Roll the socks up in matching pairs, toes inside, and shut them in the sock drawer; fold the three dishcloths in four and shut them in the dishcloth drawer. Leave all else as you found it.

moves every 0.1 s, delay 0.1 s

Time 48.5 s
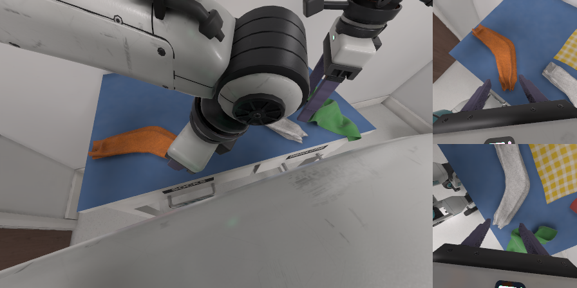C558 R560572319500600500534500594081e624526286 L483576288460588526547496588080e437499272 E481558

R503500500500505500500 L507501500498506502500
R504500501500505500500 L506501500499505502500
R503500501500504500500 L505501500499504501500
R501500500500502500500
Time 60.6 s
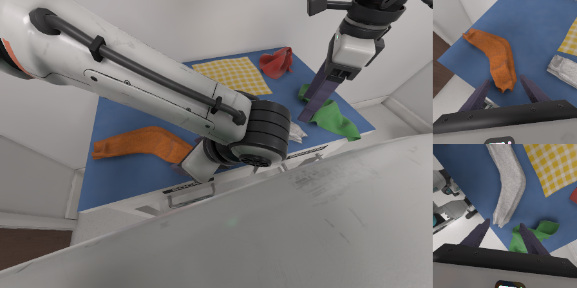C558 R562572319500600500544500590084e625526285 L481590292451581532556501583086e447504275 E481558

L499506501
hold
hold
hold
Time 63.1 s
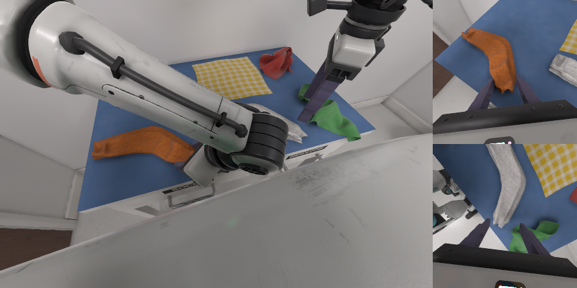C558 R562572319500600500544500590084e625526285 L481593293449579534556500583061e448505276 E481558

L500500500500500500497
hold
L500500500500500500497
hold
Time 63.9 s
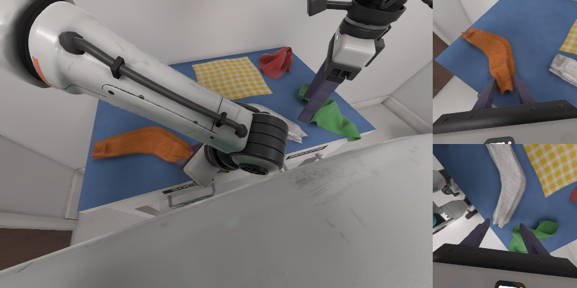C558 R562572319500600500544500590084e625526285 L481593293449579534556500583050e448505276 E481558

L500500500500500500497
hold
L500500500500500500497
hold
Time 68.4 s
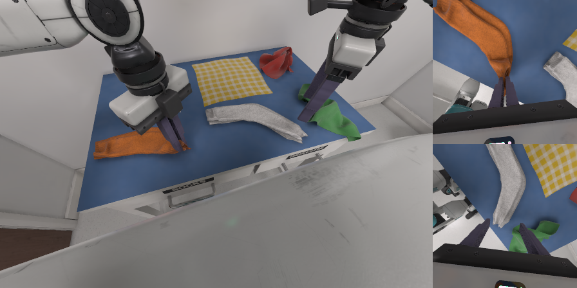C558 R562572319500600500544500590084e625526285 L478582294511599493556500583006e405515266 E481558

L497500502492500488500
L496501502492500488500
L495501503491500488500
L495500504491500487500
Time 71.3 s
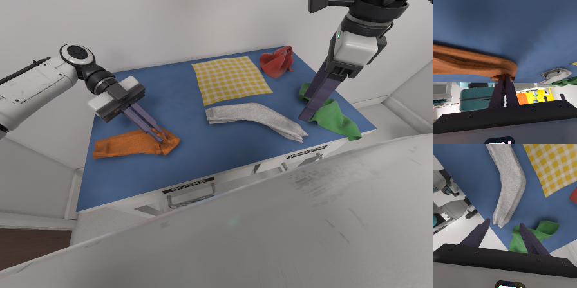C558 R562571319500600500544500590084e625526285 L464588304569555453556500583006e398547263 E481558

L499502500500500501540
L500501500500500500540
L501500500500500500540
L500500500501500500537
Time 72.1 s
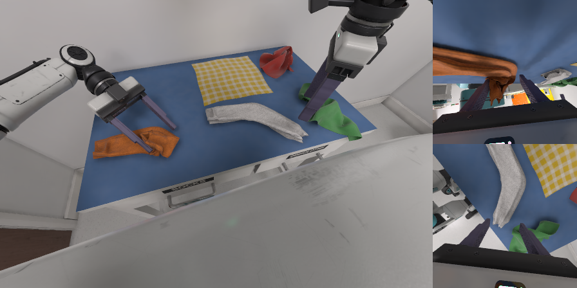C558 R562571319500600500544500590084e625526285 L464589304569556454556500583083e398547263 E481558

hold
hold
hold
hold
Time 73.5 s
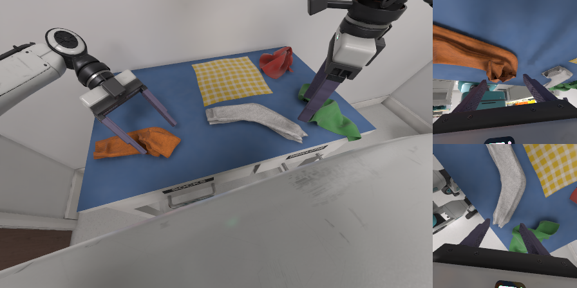C558 R562572319500600500543500590084e625526285 L463586303563565458556500583103e395542261 E481558

L502498498507500510500
L501498499508500511503
L501499499509500513500
L502499498509500514500e499479499
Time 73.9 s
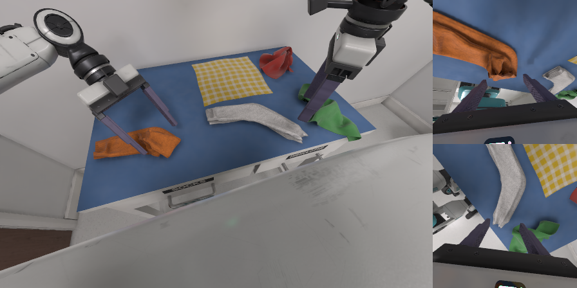C558 R562572319500600500544500590084e625526285 L463585302553577465556500583103e393536259 E481558

L503498498510500515500
L503498499510500515500
L503499499510500515500
L503500499510500515500
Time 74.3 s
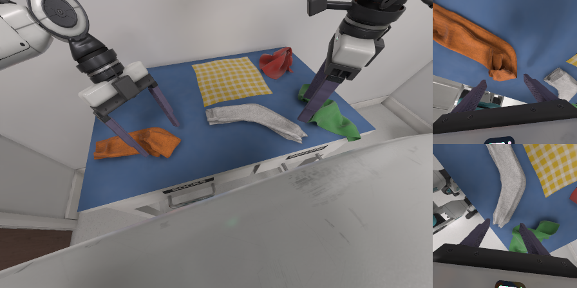C558 R562572319500600500544500590084e625526285 L464585301531593479556500583106e393528260 E481558

L503500499510500514500
L502499499510500513500
L502499498509500513500
L502500498509500514500
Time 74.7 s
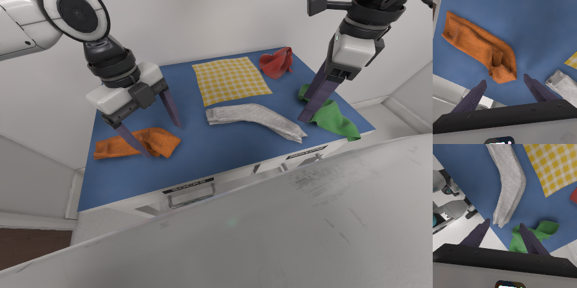C558 R562572319500600500544500590084e625526285 L465584301512599493556500583106e397520262 E481558

L502501499509500514500e520481509
L502501499509500514500
L502501499509500514500
L502501499510501514500
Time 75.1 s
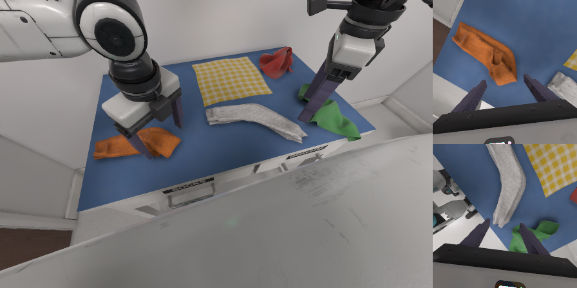C558 R562572319500600500544500590084e625526285 L467585300488599509556500583106e406512266 E481558

L502501499510501514500
L502502498509500514500
L502502499509500514500
L502502499509500513500
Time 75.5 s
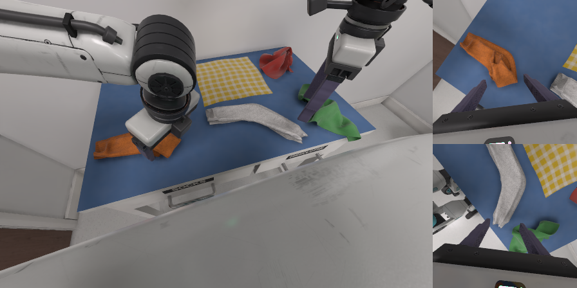C558 R562572319500600500544500590084e625526285 L467585300467591523556500583106e418507271 E481558

L502502498508500512500
L501502498507500511500e532494505
L501502499507500510500e532490502
L501501500506500509500e532487499
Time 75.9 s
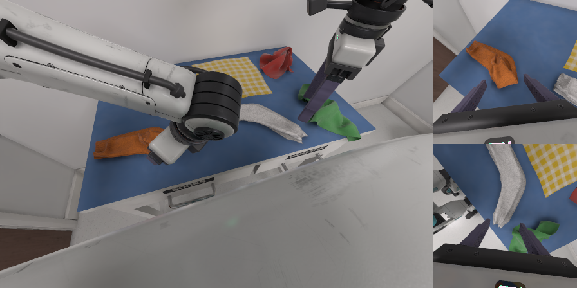C558 R562572319500600500544500590084e625526285 L468586299452581533556500583106e432504274 E481558

L501501499505500507500
L501501499504500505500
L501500500502500503500
hold
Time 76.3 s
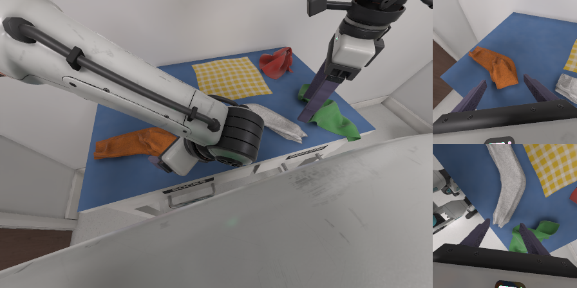C558 R562573319500600500544500590084e625526285 L468587299441570540556500583106e444501274 E481558

hold
L497502501500500500494
L494505502500500501487
L492506503
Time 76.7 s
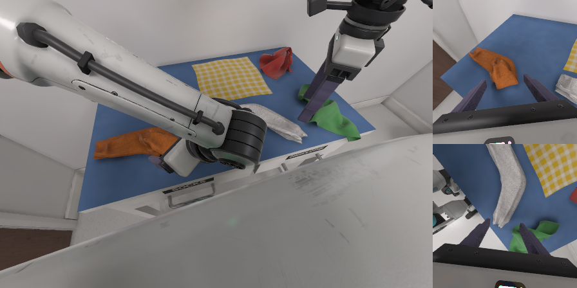C558 R562572319500600500543500590084e625526285 L468587299440569540556500583106e444501274 E481558

L492506503
L493508503
L495508503
L496507503
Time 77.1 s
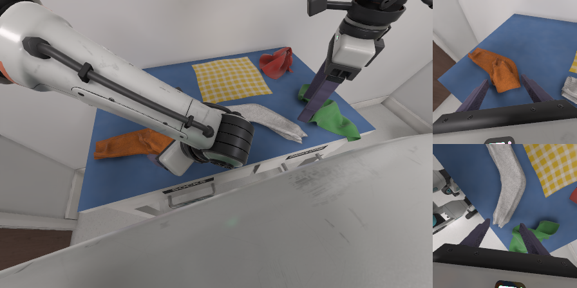C558 R562572319500600500544500590084e625526285 L465590300440569540556500583093e442503275 E481558

L497505503
L498503501
L500501500
hold
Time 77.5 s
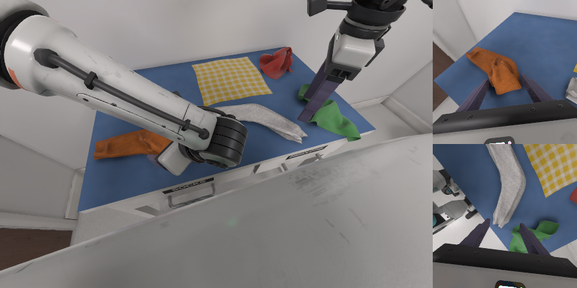C558 R562572319500600500544500590084e625526285 L463592301440569540556500583093e442504275 E481558

L500500500500500501466
hold
hold
L500500500
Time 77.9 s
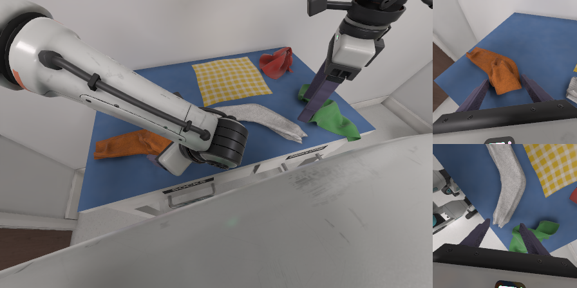C558 R562572319500600500544500590084e625526285 L463593301439568540556501583087e442504275 E481558

hold
hold
L500500500500500499490
L500500500500500499490
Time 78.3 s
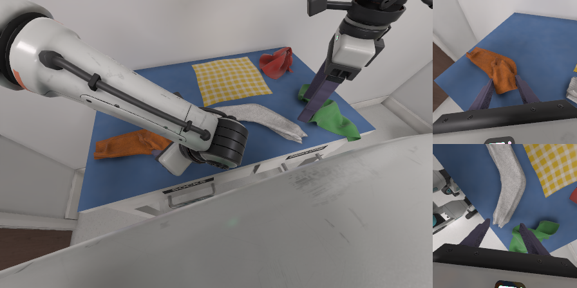C558 R562572319500600500544500590084e625526285 L463593301439568540556501583059e442504276 E481558

L500500500500500500490
L501500500500500500490
L500500500500500500490
L500500500500500500490
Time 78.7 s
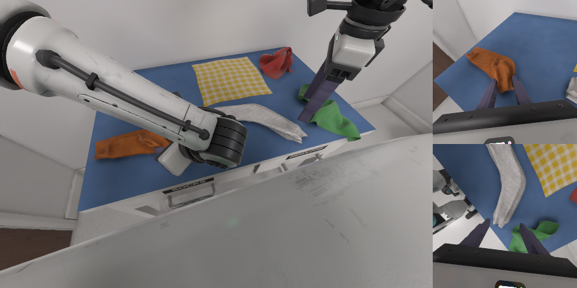C558 R562572319500600500544500590084e625526285 L463592301440569540556500583040e442504275 E481558

L500500500500500500495
hold
hold
hold
L500494500497500496500
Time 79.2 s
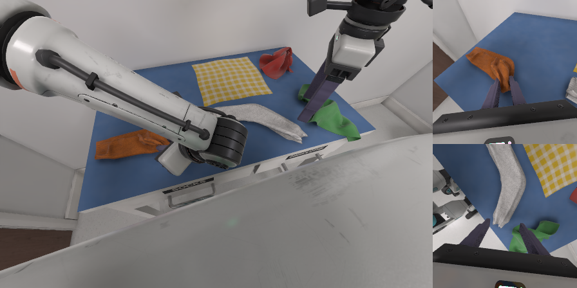C558 R562572319500600500544500590084e625526285 L463592301440569540556500583025e442504275 E481558

L500489500494500491500
L499486500492500488500
L499486500491500487500
L500487501493497487500
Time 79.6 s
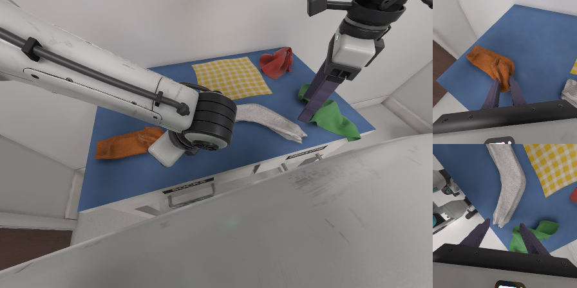C558 R562572319500600500544500590084e625526285 L463588301448578535556500583025e432501273 E481558

L499489501494495488500
L498490501494494489500
L498491502494494489500e478500490
L497492502494494489500
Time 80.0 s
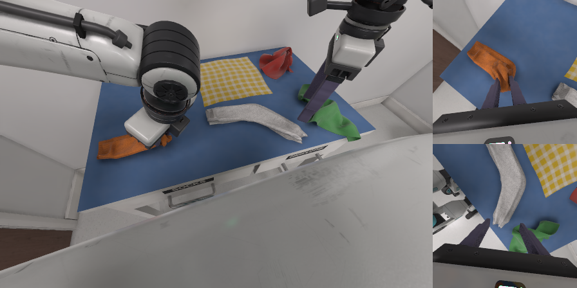C558 R562572319499600500544500590084e625526285 L463583302463590523551499586025e418501268 E481558

L496492502494494489500
L496492503494494488500
L496493503494494488500
L496494503494494489500
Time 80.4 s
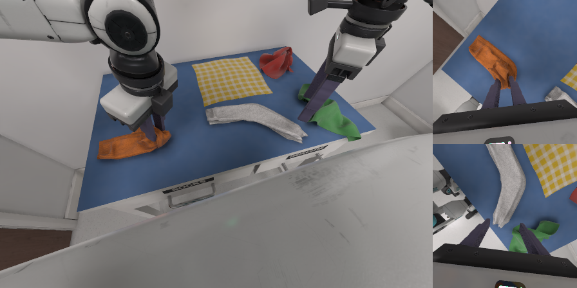C558 R562572319499600500544500590084e625526285 L461579303478597512542499591025e409502264 E481558

L496494503494493489500
L495494503496492488500
L494494504498491487500
L494494505498491487500
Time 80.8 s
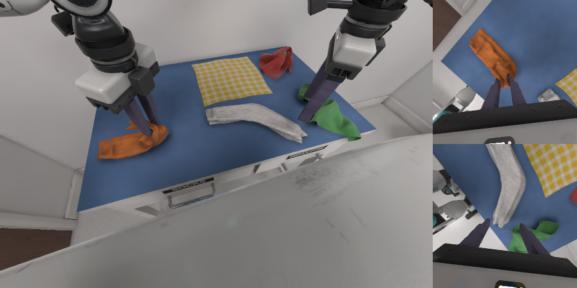C558 R562572319499600500544500590084e625526285 L459576304496600502532499595025e400507260 E481558

L494494506497491486500
L493495506497491486500
L492495506498490487500
L493496505498490487500e484508485
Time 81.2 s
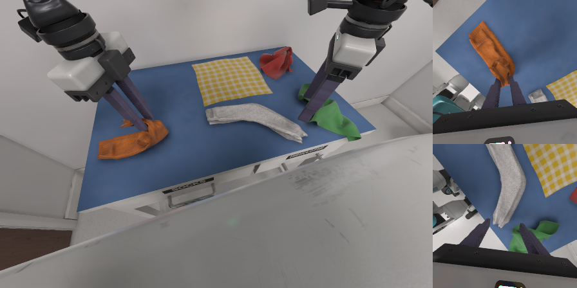C558 R562572319499600500544500590084e625526285 L457574306514599499519498598025e392512255 E481558

L493496504498491487500
L493498502498492487500
L494499501498491487500
L493499500499491487500
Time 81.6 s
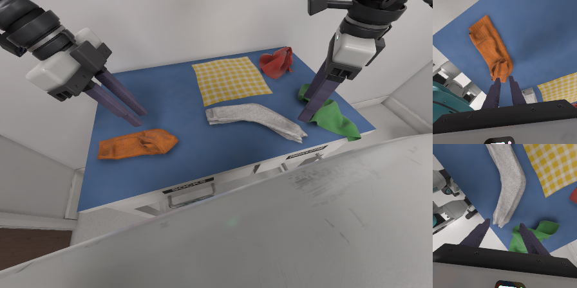C558 R562572319499600500544500590084e625526285 L453572308537593500503499600025e385517248 E481558

L493500499501492487500
L493501498502492487500
L493501498502491487500
L493501498502492487500
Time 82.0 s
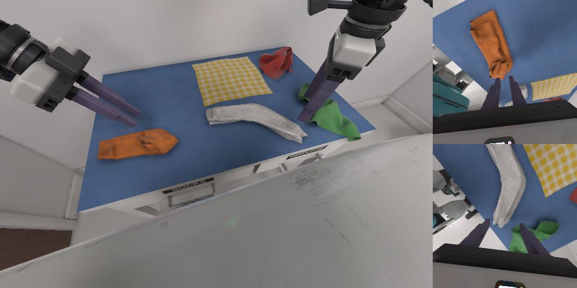C558 R562572319499600500544500590084e625526285 L450572308554584507489499599025e378524238 E481558

L492501498502492487500
L493502498502493488500
L494501498502494490500
L495501498501495492500
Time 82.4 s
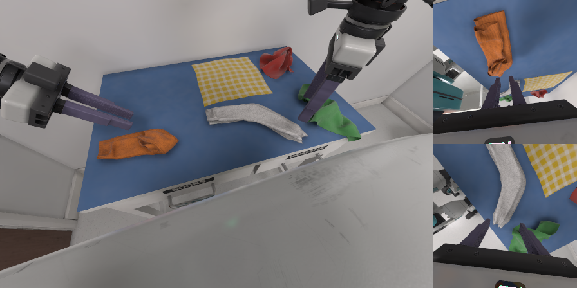C558 R562572319499600500544500590084e625526285 L447572307568571517477499597025e372531226 E481558

L496501499501496494500
L497500500501497496500
hold
hold
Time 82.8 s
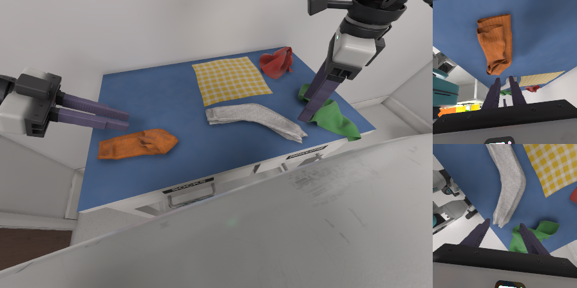C558 R562572319500600500544500590084e625526285 L445573306573565523471500596025e371534220 E481558

hold
hold
L501501500499503504508
L502502500499505508516e504490513
L503502500500505510500
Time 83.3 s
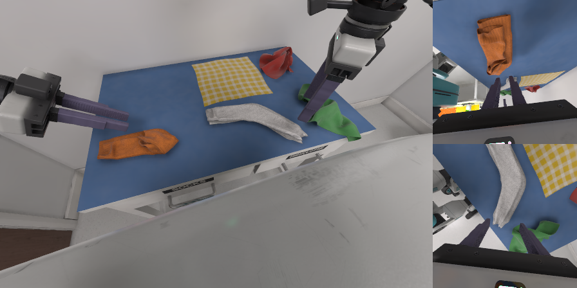C558 R562572319500600500544500590084e625526285 L445573306572566521472499596025e371533222 E481558

L503501500500505511523
L503502499499507513500
L503503500499507514515
L504503500499507515500
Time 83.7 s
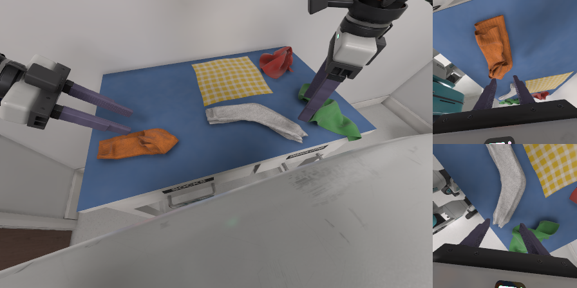C558 R562572319500600500544500590084e625526285 L447573306561578515481496598048e373528229 E481558

L504502500499508516508
L504502500499509516500
L504503499499508516507
L503503500500508516500e517480522
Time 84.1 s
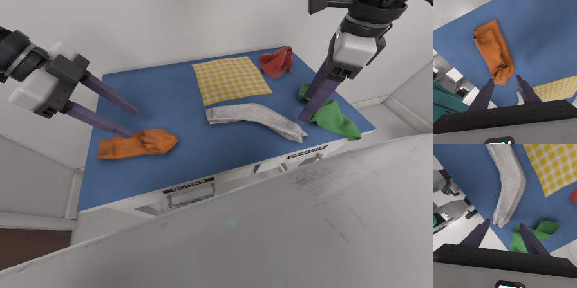C558 R562572319500600500544500590084e625526285 L448574306545589508493495600063e378522239 E481558

L503502500500509516507
L503503500499508516500
L503503499499508516507
L503503499499508515500
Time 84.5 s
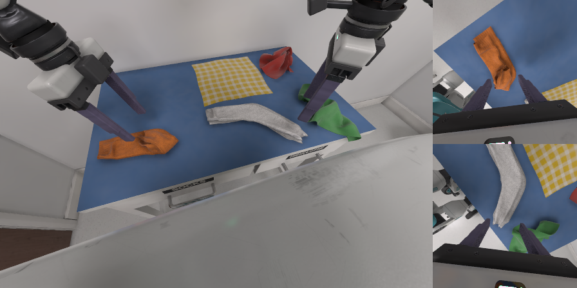C558 R562572319500600500544500590084e625526285 L450576306520598502509496600077e386514249 E481558

L503503499500507515500
L502503500502506515500
L502502500504505514500
L502503499505505514500
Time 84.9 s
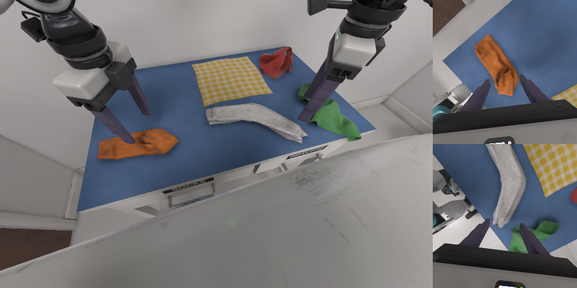C558 R562572319500600500544500590084e625526285 L451577306496600501520499598084e396509257 E481558

L502503499505505515500
L502503498505505516500
L502503499505505515500
L501503499505505515500e525488510
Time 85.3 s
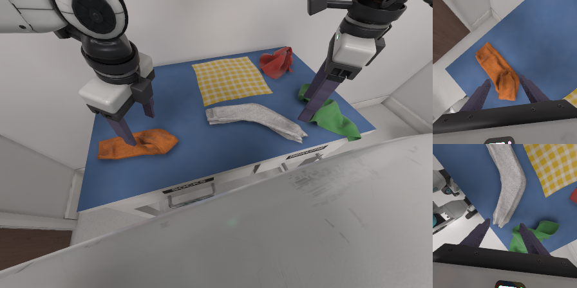C558 R562572319500600500544500590084e625526285 L452579305473596510528498596084e405504262 E481558

L502503499505505514500
L502503499504505514500
L501504499504505513500
L501504499504504511500
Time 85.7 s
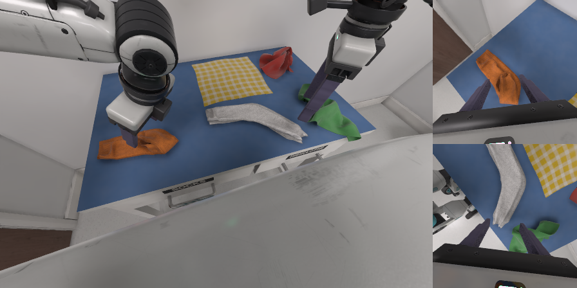C558 R562572319500600500544500590084e625526285 L452580305454586519536498593084e416500267 E481558

L501504499503503510500
L501504500503503509500
L500504500502502507500
L499505500502501505500
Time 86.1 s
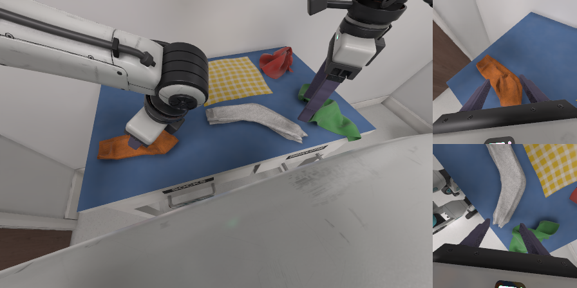C558 R562572319500600500544500590084e625526285 L453582305442577527541500591084e425500270 E481558

L498507500502500505500
L498507501502500504500
L497508502502500503500
L496508501501500503500
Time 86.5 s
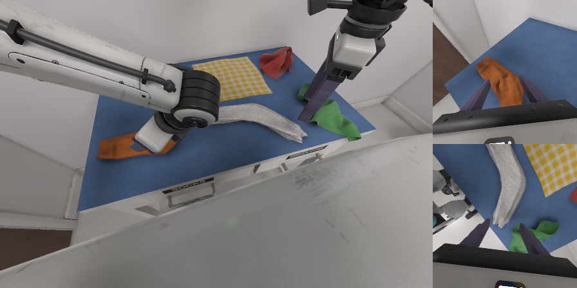C558 R562572319500600500544500590084e625526285 L452585305436571530542500591084e430502272 E481558

L496507501501500503500
L497506502501500502500
L497505501501500501500
hold
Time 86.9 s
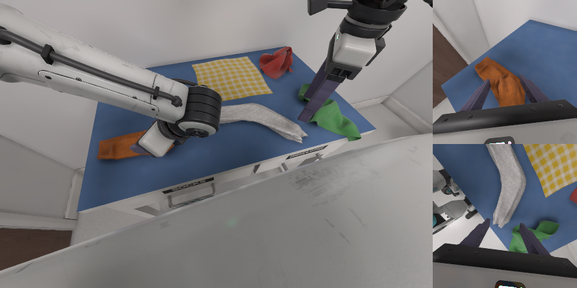C558 R562572319500600500544500590084e625526285 L450588306433568531542500591084e432504274 E481558

L500501500
hold
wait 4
L500500499
hold
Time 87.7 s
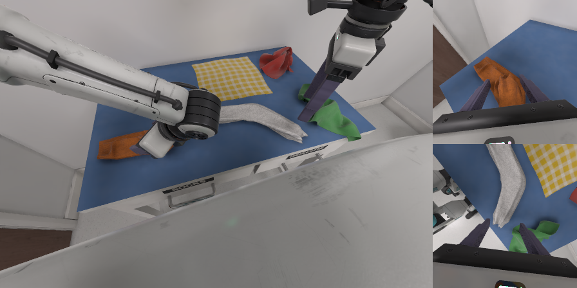C558 R562572319500600500544500590084e625526285 L450589306433567531542500591084e432504274 E481558

hold
hold
L500500500500500501497
hold
hold
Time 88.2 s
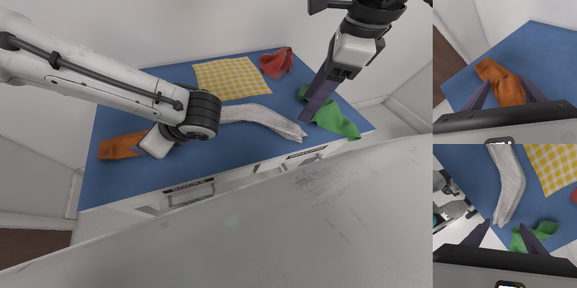C558 R562572319500600500544500590084e625526285 L450589306433567531542500591084e432504274 E481558

L500500500500500500497
hold
L500500500500500500497
hold
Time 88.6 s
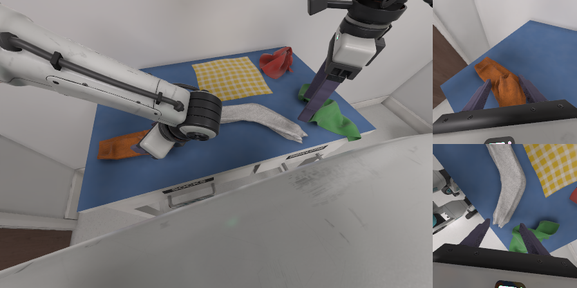C558 R562572319500600500544500590084e625526285 L450589306432567531542500591075e432504274 E481558

L500500500500500499497
hold
L500500500500500500497
hold
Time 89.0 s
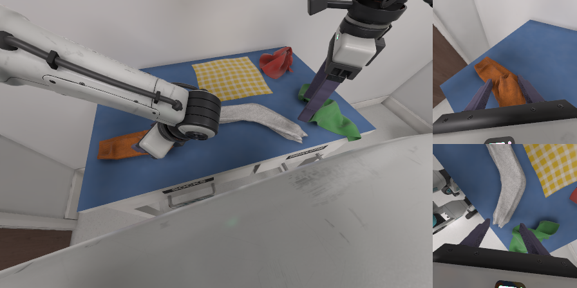C558 R562572319500600500544500590084e625526285 L450589306433567531542500591069e432504274 E481558

L500500500500500500497
hold
L500500500500500500497
hold
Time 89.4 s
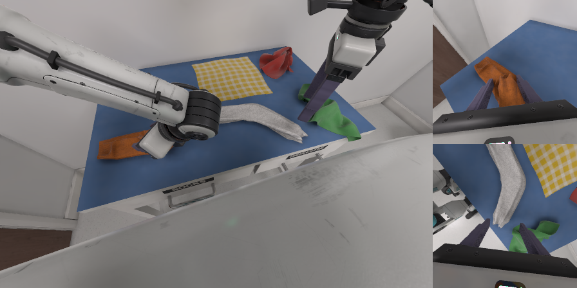C558 R562572319500600500544500590084e625526285 L450589306433567531542500591063e432504274 E481558

L500500500500500500497
hold
L500500500500500500497
hold
